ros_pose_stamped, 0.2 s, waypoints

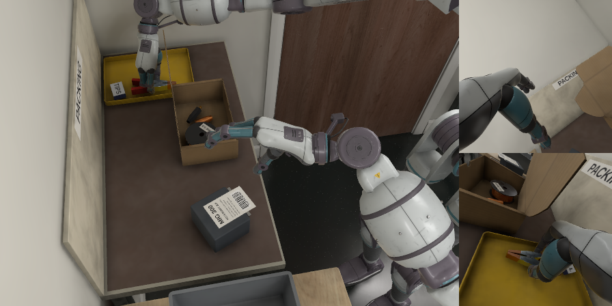R 606 -724 825, 1 0 -100, 61 79 1, 16, tips 22 34 153, 23 86 155, 9 55 92. L 576 -149 1108, 62 -35 -71, -61 36 -71, 119, tips 22 14 152, 30 -130 154, 6 -130 154. Base. Camera 835 374 1888, -25 -55 -80, -91 42 0
right_pose: {position: {x: 0.6060, y: -0.7238, z: 0.8248}, orientation: {x: 0.324, y: 0.946, z: 0.002, w: 0.002}}
right_gripper: {position: 0.0162}
right_thumb: {thumb_x: 0.0217, thumb_y: 0.0336, thumb_z: 0.1532}
right_index: {index_x: 0.0228, index_y: 0.0859, index_z: 0.1545}
right_middle: {middle_x: 0.0089, middle_y: 0.0546, middle_z: 0.0919}
left_pose: {position: {x: 0.5757, y: -0.1494, z: 1.1084}, orientation: {x: -0.460, y: 0.801, z: -0.330, w: 0.194}}
left_gripper: {position: 0.1190}
left_thumb: {thumb_x: 0.0215, thumb_y: 0.0136, thumb_z: 0.1519}
left_index: {index_x: 0.0299, index_y: -0.1297, index_z: 0.1536}
left_middle: {middle_x: 0.0058, middle_y: -0.1302, middle_z: 0.1545}
base: {forward: 0.0000, left: 0.0000, turn_left: 0.000}

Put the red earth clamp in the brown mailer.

right_pose: {position: {x: 0.6053, y: -0.7241, z: 0.8304}, orientation: {x: 0.326, y: 0.945, z: 0.002, w: 0.002}}
right_gripper: {position: 0.0004}
right_thumb: {thumb_x: 0.0230, thumb_y: 0.0455, thumb_z: 0.1491}
right_index: {index_x: 0.0248, index_y: 0.0689, index_z: 0.1511}
right_middle: {middle_x: 0.0089, middle_y: 0.0536, middle_z: 0.0884}
left_pose: {position: {x: 0.5761, y: -0.1493, z: 1.1084}, orientation: {x: -0.460, y: 0.801, z: -0.330, w: 0.194}}
